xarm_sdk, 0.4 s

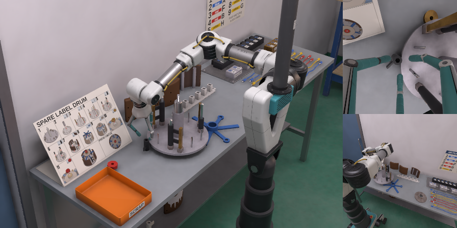R 555 89 94, 8 -25 -96, -75 -65 10, 48, tips 0 -30 200, 26 15 200, -26 16 199. Base. Camera -708 1463 1463, 52 -64 -56, -77 -63 1
arm.set_servo_cartesian([555.5, 89.1, 94.4, 174.0, -14.0, -47.6])
arm.set_gripper_position(233)
arm.move_thumb(0.0, -30.3, 199.7)
arm.move_index(26.2, 15.0, 199.9)
arm.move_middle(-26.4, 15.6, 199.5)
base.move(0.0, 0.0, 0.0)

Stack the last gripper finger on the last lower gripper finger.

arm.set_servo_cartesian([556.2, 88.6, 82.7, 174.4, -14.2, -47.3])
arm.move_index(25.7, 15.3, 199.8)
arm.move_middle(-26.2, 15.5, 199.4)
base.move(0.0, 0.1, 0.0)
